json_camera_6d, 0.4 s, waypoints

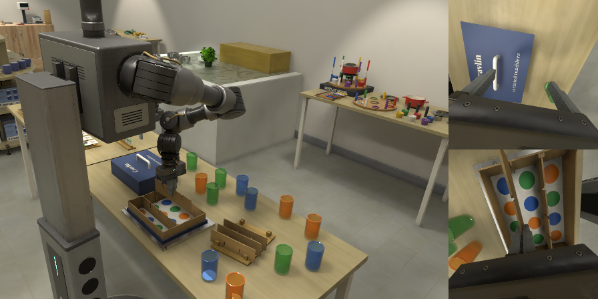R -205 170 1401, 0 93 36, -74 24 -62, 3. L -348 -75 1724, -4 91 41, 79 -22 57, 110. Base. Camera 1654, 4 -91 -41
{"right": {"position": [-0.205, 0.170, 1.401], "rotation": [0.668, 0.272, -0.693, -0.744, 0.241, -0.623], "gripper": 0.003}, "left": {"position": [-0.348, -0.075, 1.724], "rotation": [-0.615, -0.349, 0.707, 0.787, -0.224, 0.574], "gripper": 0.110}, "base": [0.000, 0.000, 0.000]}

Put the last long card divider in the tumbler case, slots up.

{"right": {"position": [-0.208, 0.187, 1.412], "rotation": [0.668, 0.273, -0.693, -0.744, 0.244, -0.622], "gripper": 0.000}, "left": {"position": [-0.348, -0.075, 1.724], "rotation": [-0.615, -0.349, 0.707, 0.787, -0.223, 0.574], "gripper": 0.110}, "base": [0.000, 0.000, 0.000]}
